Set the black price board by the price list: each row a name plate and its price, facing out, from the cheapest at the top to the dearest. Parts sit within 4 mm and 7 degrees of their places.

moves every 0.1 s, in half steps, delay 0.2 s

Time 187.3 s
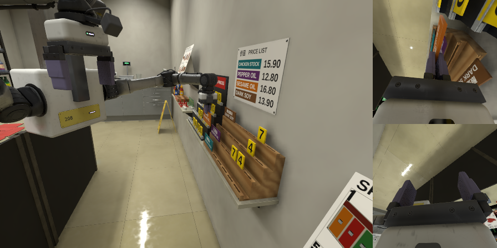C517 R449508344500600500462500407094e369477332 L529562500501600500599499517004e470519556

L472522602
L472522600
L472520600
L472520600
L472522602
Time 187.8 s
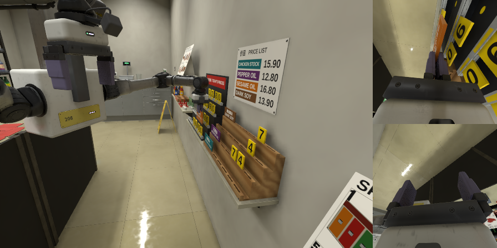C517 R449508344500600500462500407094e369477332 L522568527501600499599500517004e456524576

L472522602
L472522600
L472520600
L472520600
L472520600
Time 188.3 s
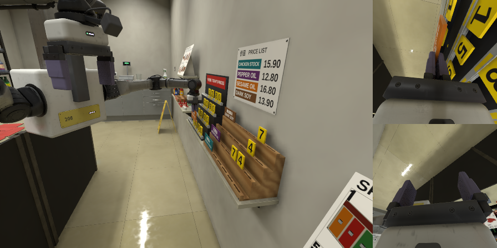C517 R449508344500600500462500407094e369477332 L514574555500600499599500517004e440530590

L472522602
L472522602
L472520600
L474520600
L490520598
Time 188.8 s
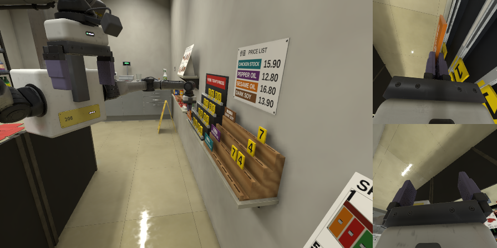C517 R449508344500600500462500407094e369477332 L506580582500600499599500517004e426534598

L510518590
L535512559
L550510526
L541514506
L517520500
